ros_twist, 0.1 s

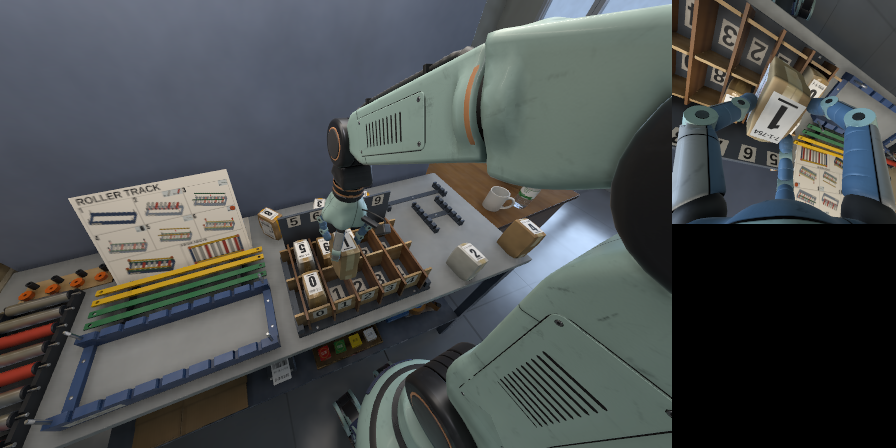R 316 -3 1104, 1 9 -100, 19 98 9, 59, tips 0 -42 147, 29 20 146, -29 20 146. Base. Head -30 47. Camera 40 170 1528, 58 -34 -74, -51 -86 0

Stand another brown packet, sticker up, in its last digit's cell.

twist: {linear: {x: -0.004, y: 0.047, z: -0.127}, angular: {x: 0.00, y: 0.00, z: 0.00}}
gripper: {position: 0.045}
thumb: {thumb_x: 0.000, thumb_y: 0.000, thumb_z: 0.000}
index: {index_x: 0.000, index_y: 0.000, index_z: 0.000}
middle: {middle_x: 0.000, middle_y: 0.000, middle_z: 0.000}
cmd_vel: {linear: {x: 0.000, y: 0.000}, angular: {z: 0.00}}
head: {pan: 0.00, tilt: 0.00}
